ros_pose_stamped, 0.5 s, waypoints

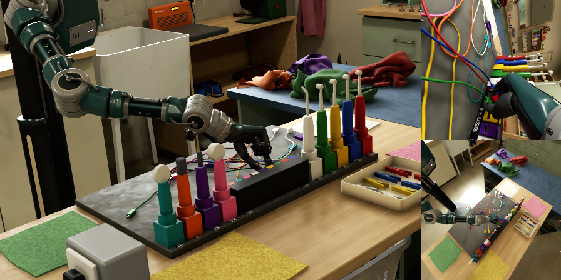R 751 -182 63, 57 -18 -81, 40 91 8, 3, tips 17 34 124, 16 59 125, 6 45 63, -10 43 56, -22 42 51. Base. Camera 1320 -1635 710, -42 84 -34, 91 41 -8
pose: {position: {x: 0.7506, y: -0.1825, z: 0.0627}, orientation: {x: 0.206, y: 0.928, z: -0.026, w: 0.310}}
gripper: {position: 0.0032}
thumb: {thumb_x: 0.0174, thumb_y: 0.0337, thumb_z: 0.1240}
index: {index_x: 0.0157, index_y: 0.0590, index_z: 0.1251}
middle: {middle_x: 0.0061, middle_y: 0.0448, middle_z: 0.0626}
ring: {ring_x: -0.0099, ring_y: 0.0432, ring_z: 0.0557}
little: {little_x: -0.0219, little_y: 0.0422, little_z: 0.0510}
base: {forward: 0.0000, left: 0.0000, turn_left: 0.000}

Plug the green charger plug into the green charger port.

pose: {position: {x: 0.7533, y: -0.1840, z: 0.0625}, orientation: {x: 0.207, y: 0.928, z: -0.026, w: 0.310}}
gripper: {position: 0.0000}
thumb: {thumb_x: 0.0195, thumb_y: 0.0627, thumb_z: 0.1110}
index: {index_x: 0.0219, index_y: 0.0312, index_z: 0.1113}
ring: {ring_x: -0.0100, ring_y: 0.0434, ring_z: 0.0555}
little: {little_x: -0.0216, little_y: 0.0423, little_z: 0.0511}
